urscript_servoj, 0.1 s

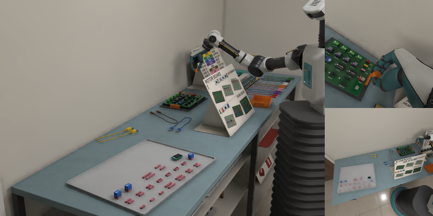R joints 47 59 74 48 -89 15, 500 -638 192, 1 14 -99, 87 -49 -6, 12, tips 16 33 124, 24 61 125, 5 60 125, -10 43 56, -22 42 51. Torso joints 280. Base. Camera 882 1692 722, -7 -95 -31, -100 7 0
servoj([0.8255, 1.0376, 1.2936, 0.8339, -1.5469, 0.2661])
rq_move(222)
set_thumb([0.016, 0.033, 0.124])
set_index([0.024, 0.061, 0.125])
set_middle([0.005, 0.060, 0.125])
set_ring([-0.010, 0.043, 0.056])
set_little([-0.022, 0.042, 0.051])
set_torso([0.280])
set_base([0.000, 0.000, 0.0000])

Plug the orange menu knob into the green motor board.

servoj([0.5122, 1.1072, 1.4712, 0.8261, -1.3845, 0.4478])
rq_move(255)
set_thumb([0.016, 0.043, 0.121])
set_index([0.023, 0.056, 0.124])
set_middle([0.006, 0.055, 0.123])
set_little([-0.021, 0.041, 0.052])
set_base([0.000, 0.000, -0.0006])
